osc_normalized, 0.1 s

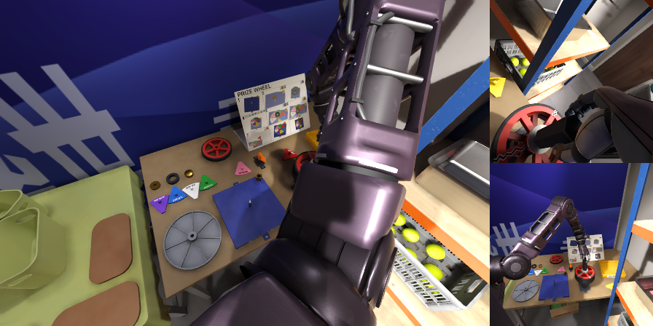R 191 -554 290, 9 0 -100, -99 9 -9, 38, tips 13 14 105, 20 64 105, 6 65 105, -8 34 56, -18 33 50. Base. Head -48 50. Camera 102 -62 700, 43 -48 -77, -74 -67 0

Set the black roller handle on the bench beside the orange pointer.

[0.000, 0.000, 0.000, 0.000, 0.000, 0.000, 0.23, 0.000, 0.006, 0.000, 0.000, 0.011, 0.000, 0.000, 0.000, 0.000, 0.000, 0.000, 0.000, 0.000, 0.000, 0.000, 0.000, 0.000, 0.000, 0.000, 0.000]
